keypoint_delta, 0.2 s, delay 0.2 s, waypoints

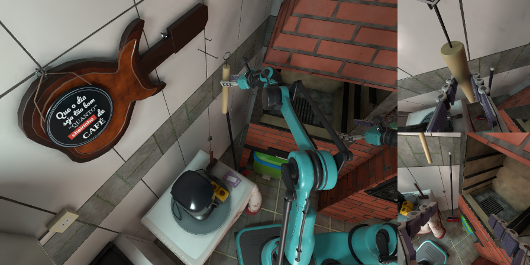R 595 888 521, -44 63 64, 86 8 50, 116. L 83 799 750, -59 60 54, 68 0 74, 31. Camera 2293, -6 86 50, 100 7 0

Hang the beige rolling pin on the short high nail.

R501500499499500501499499501 L470501579479498479521498525
